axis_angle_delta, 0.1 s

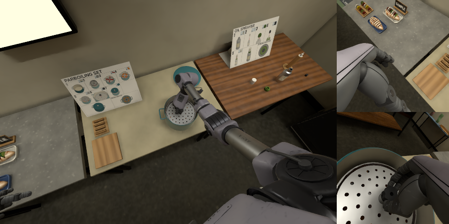R 472 -324 114, -1 -2 -100, -41 91 -1, 29, tips 15 24 124, 22 67 126, 5 68 125, -11 40 63, -27 38 57. L 426 385 446, 3 -51 -86, -47 -77 44, 96, tips 15 12 123, 26 -105 124, 5 -106 125, -16 -106 122, -40 -102 103. Base. Head -35 66. Camera 209 -34 933, 33 -23 -91, -57 -82 0

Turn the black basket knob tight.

right position: -0.1 0.0 0.0; rotation: 0.00 -0.03 -1.00 26.1; gripper: 1.4; thumb: 0.2 1.7 -0.4; index: -0.1 -1.0 -0.3; middle: 0.0 -0.8 -0.3; ring: 0.0 0.0 -0.3; little: 0.0 0.0 -0.2
left thumb: 0.0 0.0 0.0; index: 0.0 0.0 0.0; middle: 0.0 0.0 0.0
